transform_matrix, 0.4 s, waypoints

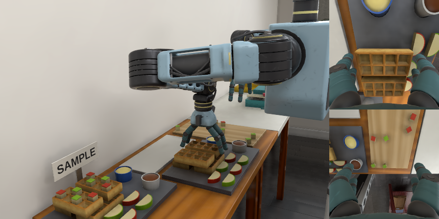R 316 -236 1041, 0 0 -100, 10 -100 0, 112, tips 19 -71 128, 19 71 128, -19 71 128, -19 -72 128. L 339 32 915, 0 0 -100, -100 -9 0, 112, tips 19 72 127, 19 -72 128, -19 -73 128, -19 72 127. Base. Camera -127 889 1331, 57 -78 -28, -81 -58 -4
right matrix: 0.995 0.096 0.002 0.316 0.096 -0.995 -0.003 -0.236 0.002 0.003 -1.000 1.041; gripper: 0.112; thumb: 0.019 -0.071 0.128; index: 0.019 0.071 0.128; middle: -0.019 0.071 0.128; ring: -0.019 -0.072 0.128
left matrix: 0.091 -0.996 -0.002 0.339 -0.996 -0.091 -0.002 0.032 0.002 0.002 -1.000 0.915; gripper: 0.112; thumb: 0.019 0.072 0.127; index: 0.019 -0.072 0.128; middle: -0.019 -0.073 0.128; ring: -0.019 0.072 0.127
base: 0.000 0.000 0.000

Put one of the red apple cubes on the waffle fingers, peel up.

right matrix: 0.999 0.007 -0.038 0.325 0.006 -1.000 -0.003 -0.243 -0.038 0.003 -0.999 1.032; gripper: 0.105; thumb: 0.019 -0.060 0.131; index: 0.019 0.060 0.131; middle: -0.019 0.060 0.131; ring: -0.019 -0.060 0.131
left matrix: 0.091 -0.996 -0.002 0.340 -0.996 -0.091 -0.002 0.045 0.002 0.002 -1.000 0.928; middle: -0.019 -0.072 0.128
